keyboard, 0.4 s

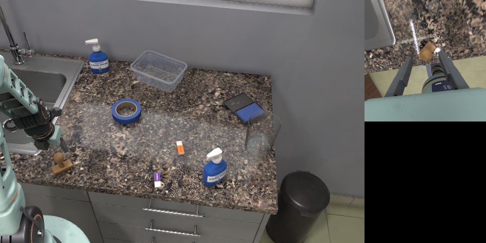R -384 943 717, 3 97 23, 99 0 -12, 54. Camera 1049, 2 75 67, 100 -2 0

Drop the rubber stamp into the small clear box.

> f3
